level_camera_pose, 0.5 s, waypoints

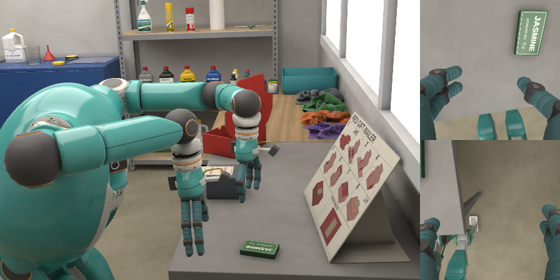R -44 510 968, 11 99 -2, -13 0 -99, 126, tips 0 -75 145, 12 74 147, -12 74 147. L 76 534 1231, -1 100 0, -37 0 -93, 71, tips 0 44 145, 12 -44 146, -12 -44 146. Base. Camera 1463, -1 30 95, 100 4 0
R489627492511599498487500401126t500500500i500500500m500500500 L519633558499600500463500407071t500500500i500500500m500500500 B500500500

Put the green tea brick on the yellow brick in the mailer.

R489628492511599498487500401126 L527634535500600499465499406071
